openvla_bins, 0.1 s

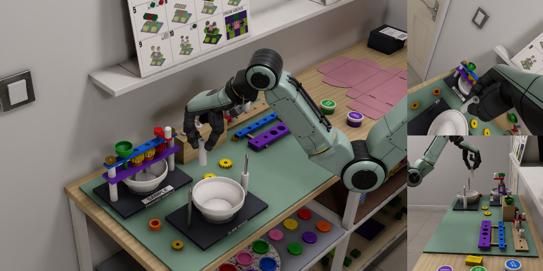R -1 16 1293, -5 81 58, -86 -33 38, 9, tips 19 42 148, 30 71 150, 8 70 149, -14 52 68. Base. Camera 1000, 3 -82 -57

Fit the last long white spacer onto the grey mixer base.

122 134 115 128 125 126 0 128 128 128 128 128 128 128 128 128 128 128 128 128 128 128
